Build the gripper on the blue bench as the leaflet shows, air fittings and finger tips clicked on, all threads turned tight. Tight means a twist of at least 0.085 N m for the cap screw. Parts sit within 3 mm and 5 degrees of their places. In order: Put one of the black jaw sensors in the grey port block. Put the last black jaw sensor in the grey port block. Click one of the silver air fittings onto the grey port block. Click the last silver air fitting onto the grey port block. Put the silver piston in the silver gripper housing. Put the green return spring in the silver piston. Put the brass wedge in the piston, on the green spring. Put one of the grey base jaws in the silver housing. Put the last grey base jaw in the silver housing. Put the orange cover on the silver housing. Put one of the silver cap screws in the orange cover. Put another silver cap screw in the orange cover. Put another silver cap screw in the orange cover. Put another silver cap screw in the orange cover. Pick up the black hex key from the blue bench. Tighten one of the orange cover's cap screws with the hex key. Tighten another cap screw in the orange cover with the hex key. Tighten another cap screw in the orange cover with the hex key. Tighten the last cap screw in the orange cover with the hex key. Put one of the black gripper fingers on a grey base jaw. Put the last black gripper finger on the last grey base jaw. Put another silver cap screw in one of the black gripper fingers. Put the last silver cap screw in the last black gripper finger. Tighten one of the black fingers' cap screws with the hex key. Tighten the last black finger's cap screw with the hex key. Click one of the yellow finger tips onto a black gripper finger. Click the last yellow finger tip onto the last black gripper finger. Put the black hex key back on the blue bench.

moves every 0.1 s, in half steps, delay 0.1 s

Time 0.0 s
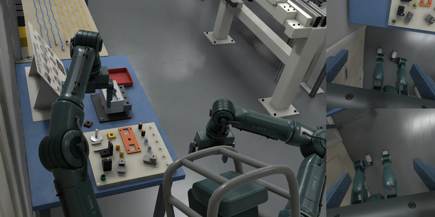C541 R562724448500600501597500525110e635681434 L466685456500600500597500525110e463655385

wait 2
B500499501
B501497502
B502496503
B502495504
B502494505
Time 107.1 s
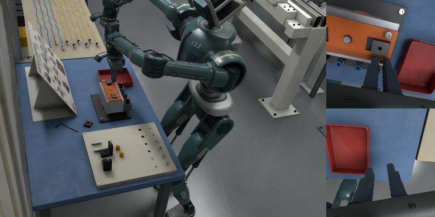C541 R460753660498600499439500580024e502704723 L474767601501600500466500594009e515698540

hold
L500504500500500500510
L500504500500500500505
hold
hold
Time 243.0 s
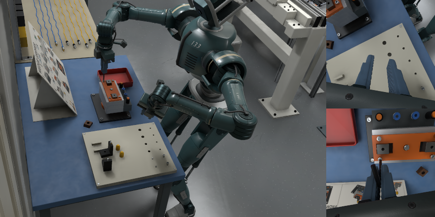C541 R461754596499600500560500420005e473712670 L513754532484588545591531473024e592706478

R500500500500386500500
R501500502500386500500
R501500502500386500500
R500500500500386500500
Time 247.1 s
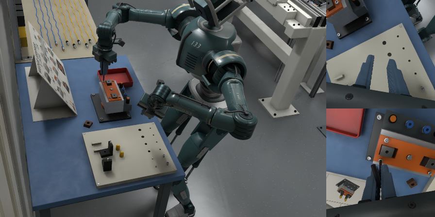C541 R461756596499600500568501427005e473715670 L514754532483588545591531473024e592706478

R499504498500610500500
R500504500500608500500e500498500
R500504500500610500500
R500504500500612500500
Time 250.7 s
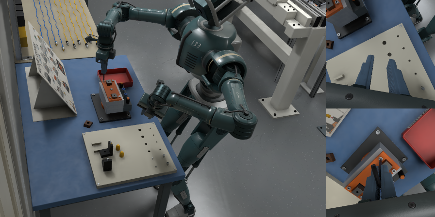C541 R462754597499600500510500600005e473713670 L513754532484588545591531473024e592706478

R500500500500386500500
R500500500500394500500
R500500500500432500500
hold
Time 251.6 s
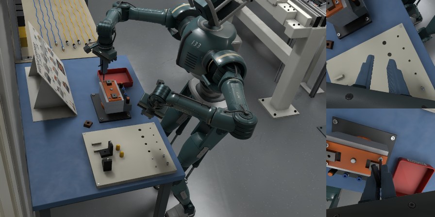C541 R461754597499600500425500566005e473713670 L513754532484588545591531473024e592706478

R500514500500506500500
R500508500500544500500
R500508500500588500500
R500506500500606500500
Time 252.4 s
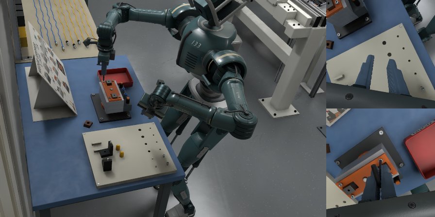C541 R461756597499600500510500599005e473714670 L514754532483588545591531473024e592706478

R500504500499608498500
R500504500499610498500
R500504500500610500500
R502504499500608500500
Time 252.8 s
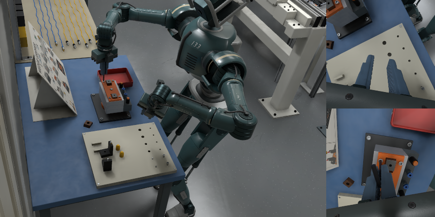C541 R461756597499600500581501559005e473714670 L513754532483588545591531473024e592706478

R499504498500608500500
R499504498499610498500
R499504498499610498500
R500504500500608500500
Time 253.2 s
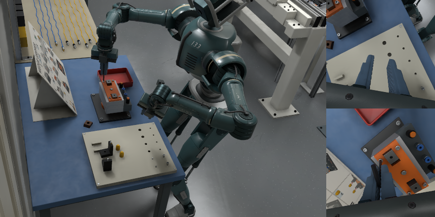C541 R461756596499600500598501481005e473714670 L514754532483588545591531473024e592706478

R499504498500610500500
R499504498500610500500
R499504498500610500500
R499504498500610500500
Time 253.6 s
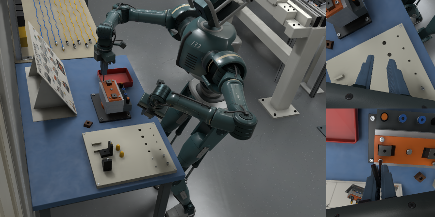C541 R461756596499600500552500415005e473715670 L514754532483588545591531473024e592706478

R499504498500608500500
R500504500500608500500
R500504500500610500500
R500504500500610500500e500488504
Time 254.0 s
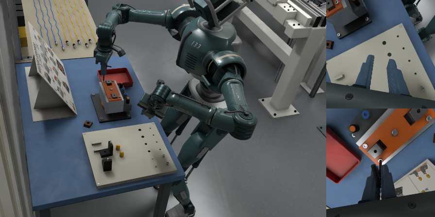C541 R461756596499600500473500404005e473716669 L514754532483588545591531473024e592707478

R500504500500610500500
R500504500500610500500
R500504500500600500500
R500504500500564500500
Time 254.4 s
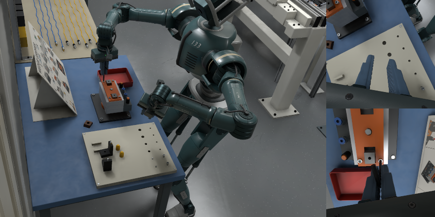C541 R461756597499600500410499456005e473714670 L514754532483588545591531473024e592706478

hold
hold
R500504500499500498500
hold
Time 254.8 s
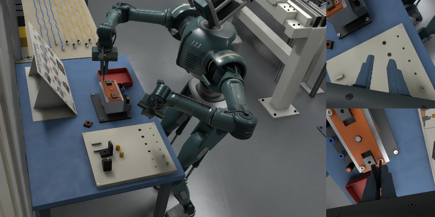C541 R461756597499600500402499483005e473715670 L514754532483588545591531473024e592706478

R500502500500496500500
R499492498500480500500
R499484498500458500500
R500484500500426500500
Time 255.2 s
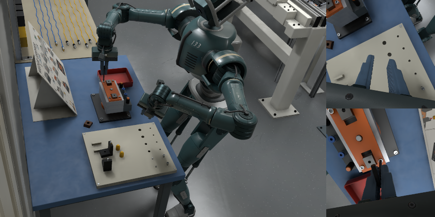C541 R461756596499600500403499477005e473714670 L513754532484588545591531473024e592706478

R500494500500400500500
R500500500500388500500
R500500500500386500500
R502500499498386501500
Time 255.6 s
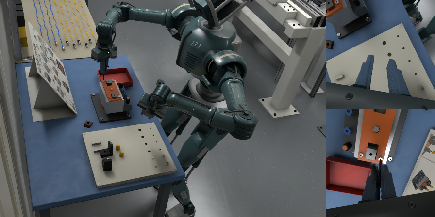C541 R461754596500600500439500421005e473713670 L513754532483588545591531473024e592706478

R502500499498388501500
R500500500500386500500
R500500500500384500500
R500500500500386500500
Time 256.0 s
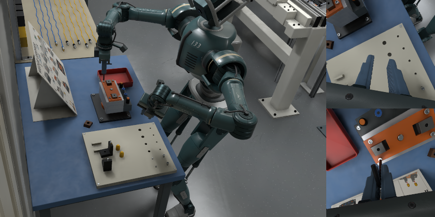C541 R461754596500600500522500402005e473713670 L513754532483588545591531473024e592706478

R500500500500388500500
R500500500498386501500
R500500500498386501500
R500500500500386500500
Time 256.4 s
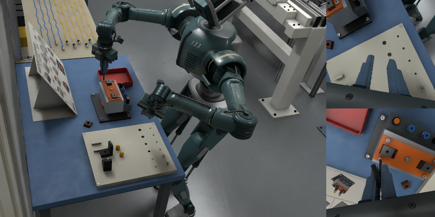C541 R461754596500600500589500454005e473713670 L513754532484588545591531473024e592706478

R500500500500386500500e499488498
R500500500500388500500
R501498502500386500500
R501500502500384500500
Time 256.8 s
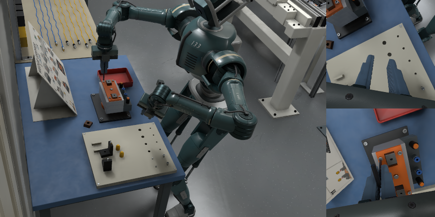C541 R461754596499600500593501537005e473711670 L513754532484588545591531473024e592706478

R500500500500386500500
R500500500500386500500
R500500500500386500500
R498500501500384500500
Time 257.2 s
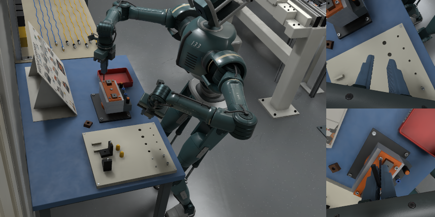C541 R462754596499600500531500595005e473712670 L513754532483588545591531473024e592706478

R498500501500386500500
R500500500500386500500
R500500500500394500500
R500500500500436500500
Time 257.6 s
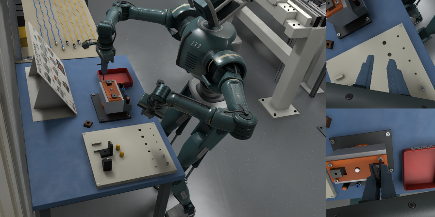C541 R461754597499600500446500584005e473712670 L513754532484588545591531473024e592706478

R500500500500478500500
hold
hold
R500504500
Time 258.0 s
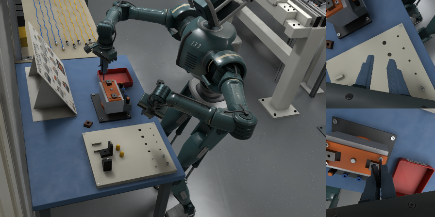C541 R461754597499600500424499566005e473712670 L513754532484588545591531473024e592706478

R499510498
R500514500
R500514500500506500500
R500508500500544500500
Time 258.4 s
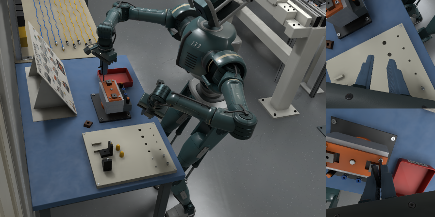C541 R461756597499600500425499566005e473713670 L513754532484588545591531473024e592706478

R500504500500588500500
R500504500500608500500
R500504500500610500500
R500504500499610498500
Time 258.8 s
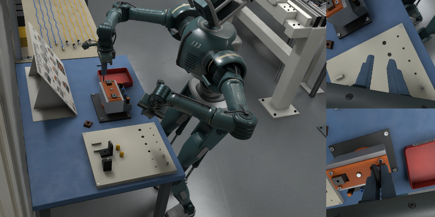C541 R461756597499600500479500598005e473713670 L514754532483588545591531473024e592706478

R500504500499610498500
R500504500500610500500
R500504500500610500500
R500504500500610500500
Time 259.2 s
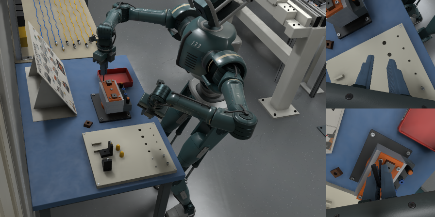C541 R461756597499600500558501581005e473714670 L514754532483588545591531473024e592706478

R500504500500610500500
R500504500500610500500
R500504500500610500500
R499504498500610500500
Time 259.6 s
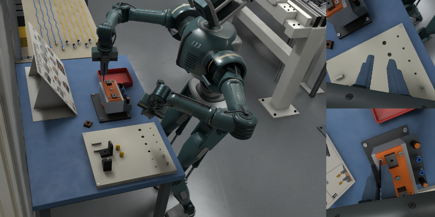C541 R461756597499600500599501512005e473714670 L514754532483588545591531473024e592706478

R499504498500610500500e500498500
R499504498500612500500
R499504498500610500500
R499504498500608500500
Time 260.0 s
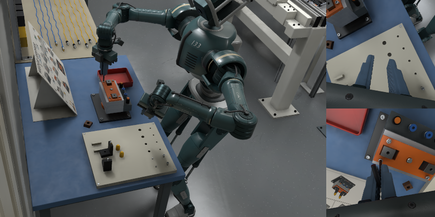C541 R461756596499600500576501435005e473714670 L514754532483588545591531473024e592706478

R500504500500610500500
R500504500498612501500
R500504500500610500500
R499504498500610500500
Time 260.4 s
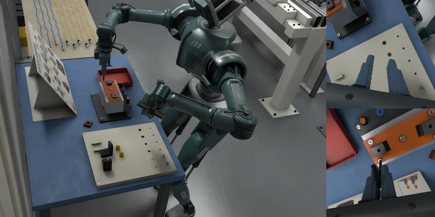C541 R461756596499600500503500400005e473715670 L514754532483588545591531473024e592706478

R499504498500610500500
R500504500500612500500
R500504500499612498500
R500504500500610500500
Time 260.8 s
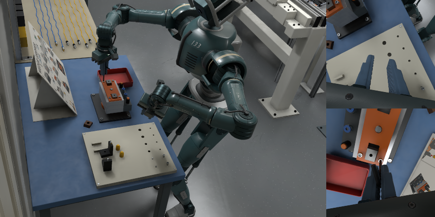C541 R461757596499600500428499430005e473716669 L514754532483588545591531473024e592706478

R500504500500602500500
R500504500500564500500
hold
R500504500500504500500
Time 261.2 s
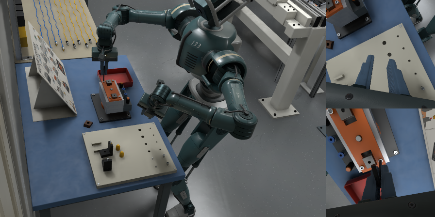C541 R461757596499600500402499482005e473717670 L514754532483588545591531473024e592706478

hold
R500502500500498500500
R500494500500482500500
R500484500500460500500
R499484498500428500500
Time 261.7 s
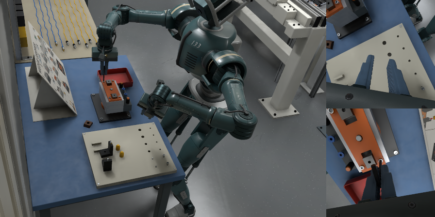C541 R461756596499600500403499477005e473716670 L513754532484588545591531473024e592706478

R500494500500400500500
R500500500500388500500
R500500500500386500500
R500500500500386500500
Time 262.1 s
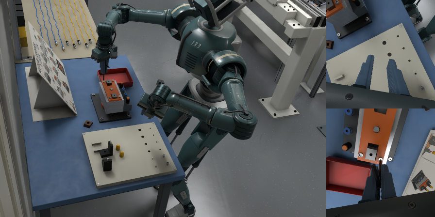C541 R461754596499600500440499420005e473715669 L513754532484588545591531473024e592706478

R500500500500386500500
R500500500500386500500
R500500500500386500500
R500500500500386500500
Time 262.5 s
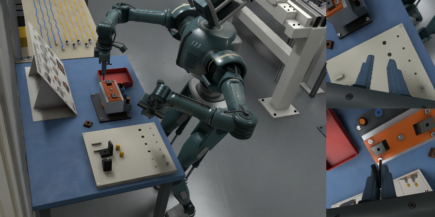C541 R461754596500600500521500402005e473715669 L513754532484588545591531473024e592706478

R500498500498384501500
R500498500498386501500
R500500500500386500500
R500502500500384500500
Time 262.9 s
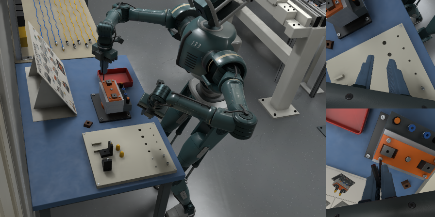C541 R461754596499600500588501453005e473714670 L513754532484588545591531473024e592706478

R500500500500384500500
R500500500500386500500
R500500500500386500500
R500500500500386500500
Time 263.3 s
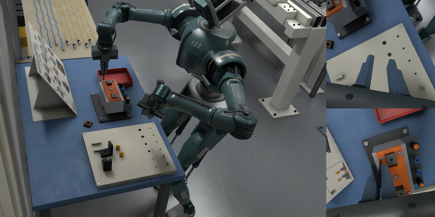C541 R461754596499600500592501538005e473714670 L513754532484588545591531473024e592706478

R500500500500388500500
R500500500500384500500
R500500500500384500500
R500500500500388500500
